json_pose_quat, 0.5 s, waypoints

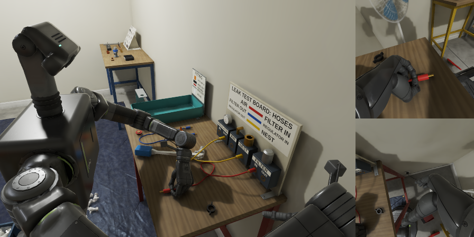R 571 -305 1053, -30 62 -72, 74 -32 -59, 96, tips 15 -12 123, 21 106 124, 4 106 125, -13 107 122, -28 104 102. L 341 23 845, -45 -9 -89, -19 98 0, 0, tips 19 -39 105, 20 -50 107, 6 -43 66, -9 -40 59, -21 -40 53. Base. Camera 258 -570 1549, 15 85 -51, 98 -18 0
{"right": {"position": [0.571, -0.305, 1.053], "rotation": [0.372, -0.813, -0.447, -0.019], "gripper": 0.096, "thumb": [0.015, -0.012, 0.123], "index": [0.021, 0.106, 0.124], "middle": [0.004, 0.106, 0.125], "ring": [-0.013, 0.107, 0.122], "little": [-0.028, 0.104, 0.102]}, "left": {"position": [0.341, 0.023, 0.845], "rotation": [0.234, 0.093, -0.967, 0.024], "gripper": 0.000, "thumb": [0.019, -0.039, 0.105], "index": [0.020, -0.050, 0.107], "middle": [0.006, -0.043, 0.066], "ring": [-0.009, -0.040, 0.059], "little": [-0.021, -0.040, 0.053]}, "base": [0.000, 0.000, 0.000]}

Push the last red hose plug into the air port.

{"left": {"position": [0.340, 0.024, 0.878], "thumb": [0.019, -0.047, 0.101], "index": [0.021, -0.042, 0.102], "middle": [0.006, -0.044, 0.063], "ring": [-0.010, -0.040, 0.057], "little": [-0.021, -0.042, 0.051]}}
